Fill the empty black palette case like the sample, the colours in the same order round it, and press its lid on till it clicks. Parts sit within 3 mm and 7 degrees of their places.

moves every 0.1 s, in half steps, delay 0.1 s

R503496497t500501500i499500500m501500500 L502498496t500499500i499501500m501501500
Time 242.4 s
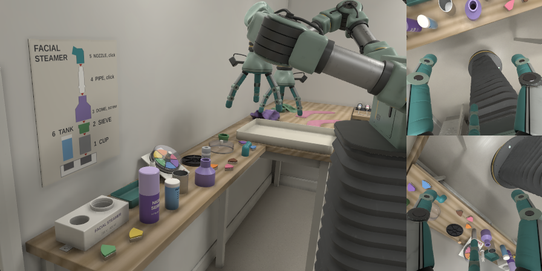C516 R575565577500600500478500402142t500418647i571541647m429541647e636475596 L538547504500600500521500598142t500582647i571459647m429459647e538500435

Rt500509500i492496500m508496500 L502496496t500491500i492505500m508505500
R502494496t500512500i490494500m510494500 L502494496t500488500i490506500m510506500
R500494497t500511500i491494500m509494500 Lt500489500i490505500m510505500
Rt500507499i491495499m509495499 Lt500492500i490505500m510505500
Rt500506500i491495500m509495500 Lt500494500i490505500m510505500
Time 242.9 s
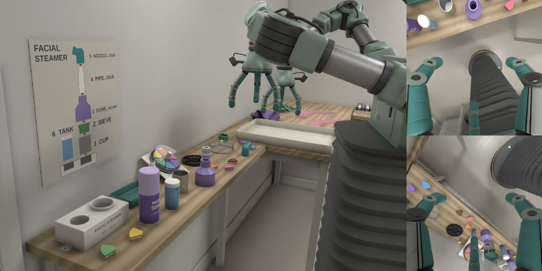C516 R575564577500600500478500402124t500430647i561535647m439535647e636475596 L538546504500600500521500598124t500570647i561465647m439465647e538500435

Rt500505500i491495500m509495500 Lt500495500i491506500m509506500
Rt500506500i490494500m510494500 Lt500495500i491506500m509506500
Rt500507500i490494500m510494500 Lt500493500i490506500m510506500
Rt500508500i490494500m510494500 Lt500492500i490506500m510506500
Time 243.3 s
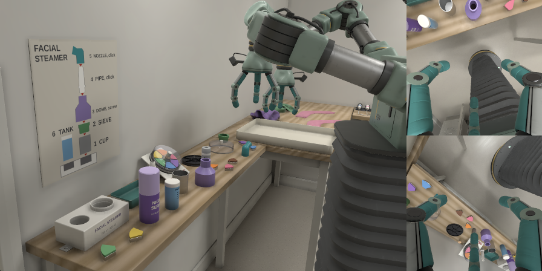C516 R575564577500600500478500402102t500437647i550529647m450529647e636475596 L538546504500600500521500598102t500563647i549472647m451472647e538500435

R503496497t500508500i490494500m510494500 Lt500491500i490506500m510506500
R505494496t500508500i490494500m510494500 L505496496t500492500i490506500m510506500
R505494493t500508500i496497500m504497500 L503494495t500492500i489506500m511506500
Rt500509500i496498500m504498500 Lt500491500i489506500m511506500
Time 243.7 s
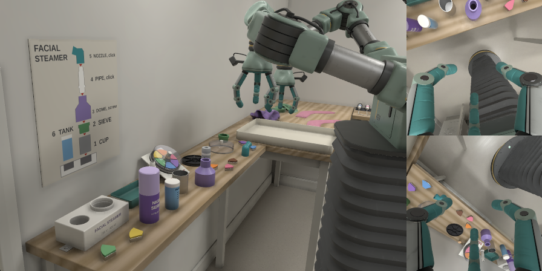C516 R575564577500600500478500402074t500449647i536521647m464521647e637475596 L538546504500600500521500598073t500551647i536480647m464480647e538500435

R502496496t500507500i499500500m501500500 L502496496t500489500i489506500m511506500
Rt500505499i490494498m510494498 Lt500488500i495503500m505503500
Rt500502500i499499500m501499500 Lt500487500i496502500m504502500
Rt500505500i496497499m504497499
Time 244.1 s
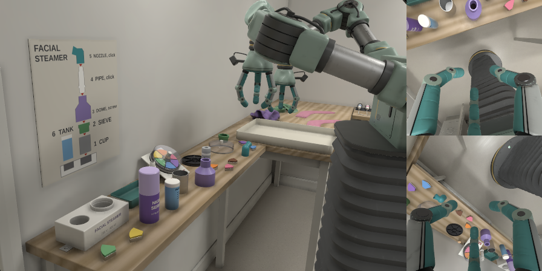C516 R575564577500600500478500402060t500457646i531518646m469518646e637475596 L538546504500600500521500598048t500537647i525485647m475485647e538499434

Rt500504500i504502500m496502500 L503498497t500494498i489506496m511506496
Ri503502500m497502500 Lt500496500i499501500m501501500
Lt500494499i495503498m505503498 B505496496
Lt500499500i504498501m496498501 B513489489
